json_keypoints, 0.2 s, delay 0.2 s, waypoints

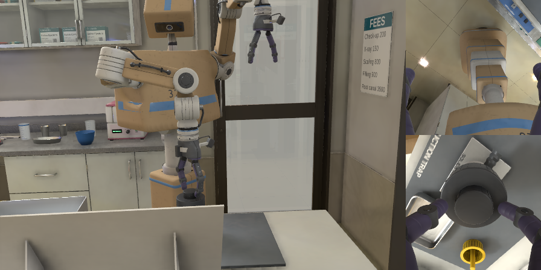R 432 -317 136, 0 0 -100, 98 -20 0, 55, tips 0 -36 146, 0 35 146. L 392 95 494, 2 0 -100, 0 -100 0, 126, tips 0 75 146, 0 -74 147. Base. Camera 1151 -974 496, -70 69 -20, 71 70 -3
{"right": {"points": [432.0, -317.9, 255.6, 395.2, -309.8, 135.7, 468.3, -325.1, 135.5], "thumb": [0.0, -36.1, 145.8], "index": [0.0, 35.2, 146.0]}, "left": {"points": [389.4, 95.7, 613.7, 391.8, 22.4, 493.9, 391.8, 168.4, 493.6], "thumb": [0.0, 74.5, 146.0], "index": [0.0, -74.1, 146.5]}, "base": [0.0, 0.0, 0.000]}

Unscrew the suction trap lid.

{"right": {"points": [432.2, -319.2, 250.7, 406.3, -313.4, 130.8, 457.3, -324.1, 130.6], "thumb": [0.0, -24.1, 145.8], "index": [0.0, 24.2, 146.0]}, "left": {"points": [389.6, 96.3, 613.9, 392.0, 22.9, 494.1, 392.0, 169.0, 493.7]}, "base": [0.1, 0.0, 0.000]}
